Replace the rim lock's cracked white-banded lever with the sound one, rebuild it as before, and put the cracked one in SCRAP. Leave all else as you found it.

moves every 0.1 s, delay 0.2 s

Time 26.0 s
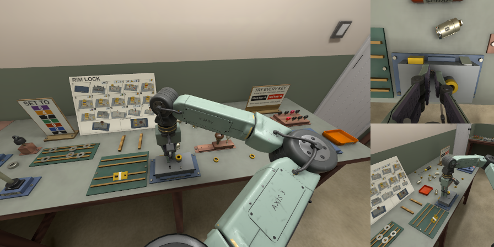C538 R484608335500600500596500527008e565561298

R497500501500534500500e497483497
R497500499500557499500
R497500499500560500500
R497500499500561500500
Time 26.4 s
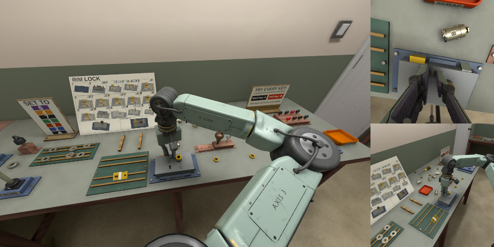C538 R484608336500600500599500511014e565557297

R497500500500562500500
R498500501500561500500e497490498
R498500503500562500500e499502503
R498500503500561501500e499503503
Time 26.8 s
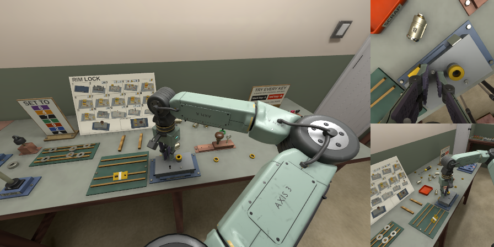C538 R483608336500600500578500438014e563549295

R499500503500562500500e499501502
R500500503500561500500e499498500
R500500504500561500500e500504502
R501500503500561500500e500499500
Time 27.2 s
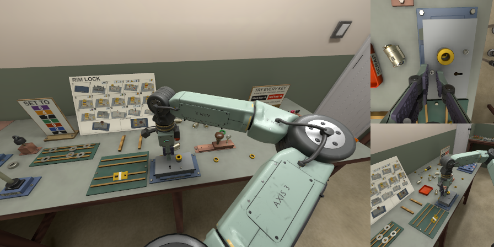C538 R482608337500600500490500401014e563549296

R501500503500562500500e500502501
R503500503500563500500e500497498
R503500504500562500500e501503500
R504500502500562500500e501497497
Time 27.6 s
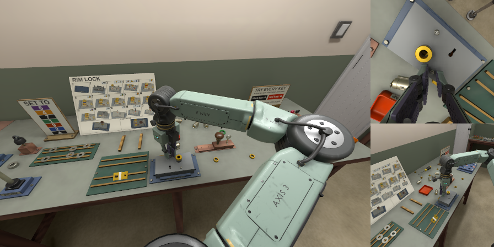C538 R483608338500600500423500436014e563549297

R503501499500561500500e502502498
R504500498500562499500e502497496
R503500498500552500493e503505499
R501500499500513500500e503516505
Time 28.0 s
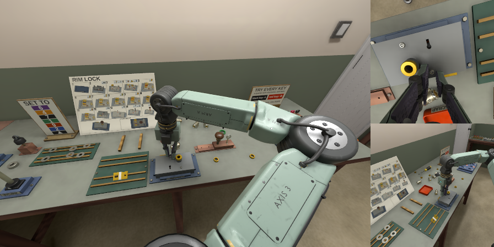C538 R484608339500600500405500530014e563549295

R498500501500467500500
R497500501500443500500
R496500500500439500500
R496500500500438500497
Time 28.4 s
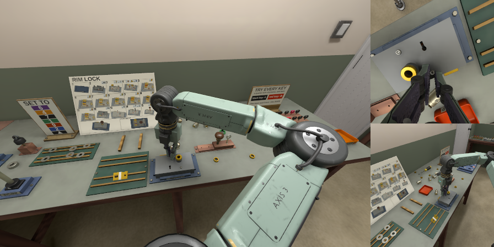C538 R484608338500600500402500519008e564554297

R496500499500438500500e498507505
R497500498500438500500e499505503
R497500498500439501500e500497499
R498500497500438501500
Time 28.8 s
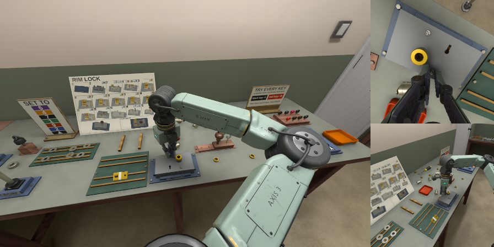C538 R483608338501600500423500436008e563561301

R499500497500439500500e501500499
R499500497500439500500e500498499
R500500497500438500500e502500498
R501500497500438500500e502499497
